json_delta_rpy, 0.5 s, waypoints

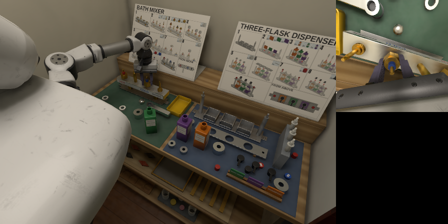R 810 127 92, 0 0 -100, -41 91 0, 34. Camera 97 -315 676, 66 30 -69, 40 -91 -1

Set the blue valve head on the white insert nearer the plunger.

{"arm": {"position": {"x": -1.1, "y": -3.0, "z": -4.0}, "rotation": {"roll": -0.4, "pitch": -0.2, "yaw": -0.3}, "grip": 0.21}}
